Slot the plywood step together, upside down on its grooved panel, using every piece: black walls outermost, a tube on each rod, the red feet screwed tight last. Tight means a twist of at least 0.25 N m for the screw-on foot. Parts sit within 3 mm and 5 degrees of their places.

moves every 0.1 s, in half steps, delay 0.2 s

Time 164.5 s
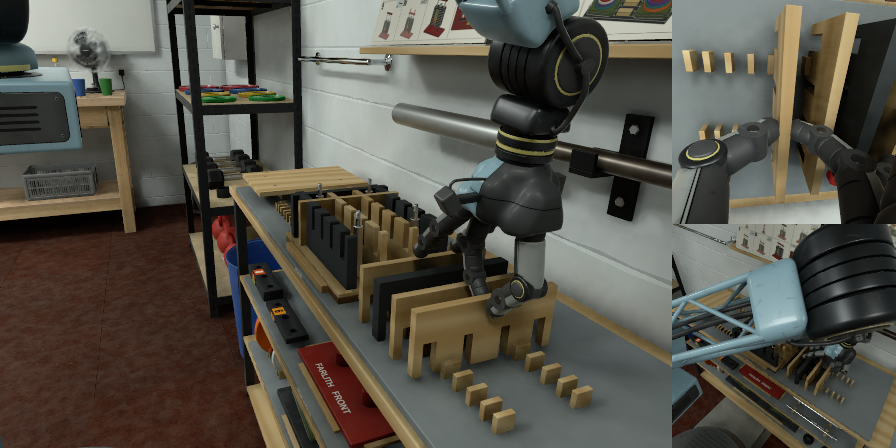C520 R547572385495599513464486592005t500485675i530614666m500513677r470612668e465424344

R496388499i500492505r500499500
R496384505i500492505
R490390522i500493504r500498501
R482406544i500496502r500494503
R468440576e508492520
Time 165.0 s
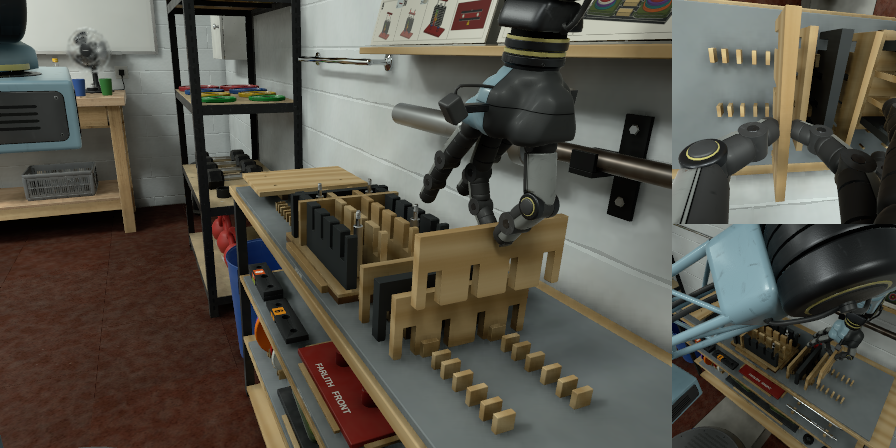C520 R546547385496599513464487592005t500485675i530602673m500513677r470607670e456411345

R458474598i500498501r500494503
R454494609500500500500r500494503
R456496609
R454496609498500499500r500495502
R454496609e537508539
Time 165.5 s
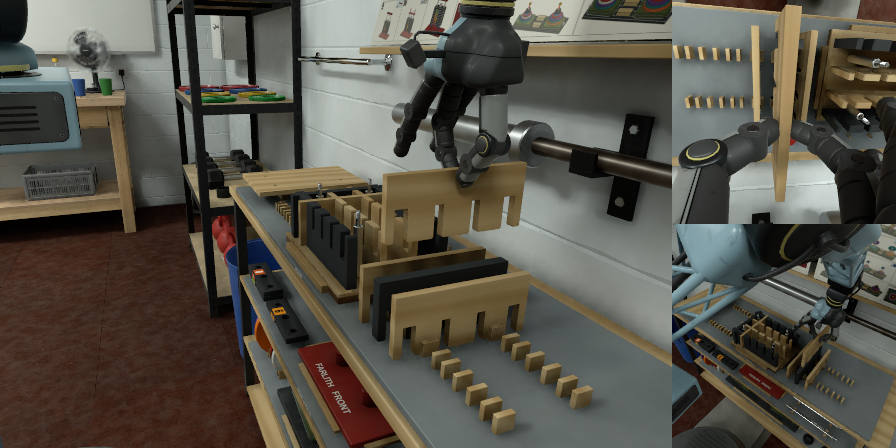C520 R538537407496599512464487592005t500485675i530598675m500513677r470599674e452400354

R453496611e538510537
R451496610500500500500e537512539
R452496608
R454496609
R454494609500500500500
